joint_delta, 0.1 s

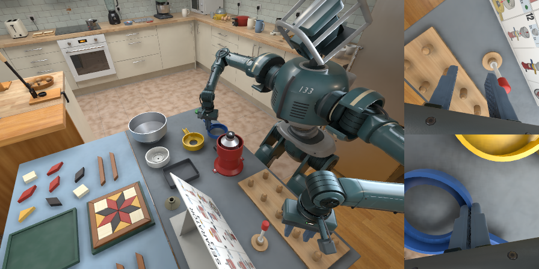R joints 69 88 -96 129 71 -70 -3, 293 -360 47, 1 0 -100, 73 -68 1, 2. L joints 97 72 -93 108 -87 93 -100, 420 360 203, 1 -1 -100, 71 -71 1, 38. Torso joints 363. Base. Camera 751 469 779, -35 -69 -64, -88 47 -4

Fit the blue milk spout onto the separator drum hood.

R530487538520539443442498 B500500500
